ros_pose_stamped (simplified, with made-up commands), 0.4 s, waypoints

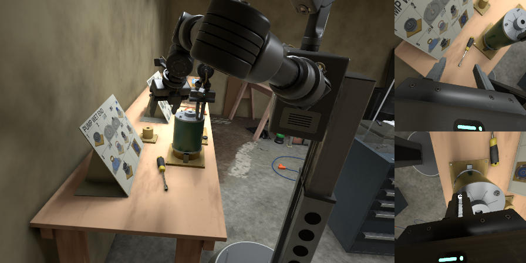R 426 -9 218, 0 0 -100, 90 43 0, 10. L 476 284 318, 35 -35 -87, -71 -71 0, 65. Base. Camera 179 981 575, 23 -89 -39, -95 -29 10
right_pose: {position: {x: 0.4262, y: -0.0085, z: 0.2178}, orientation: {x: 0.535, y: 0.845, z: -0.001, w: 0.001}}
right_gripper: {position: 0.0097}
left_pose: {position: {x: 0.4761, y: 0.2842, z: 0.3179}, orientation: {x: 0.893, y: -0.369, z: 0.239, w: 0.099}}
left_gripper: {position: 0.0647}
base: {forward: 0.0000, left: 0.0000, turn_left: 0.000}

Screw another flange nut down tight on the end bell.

right_pose: {position: {x: 0.4265, y: -0.0083, z: 0.2177}, orientation: {x: 0.868, y: 0.497, z: -0.001, w: 0.000}}
right_gripper: {position: 0.0003}
left_pose: {position: {x: 0.4759, y: 0.2839, z: 0.3180}, orientation: {x: 0.893, y: -0.369, z: 0.239, w: 0.099}}
base: {forward: 0.0001, left: 0.0000, turn_left: 0.000}
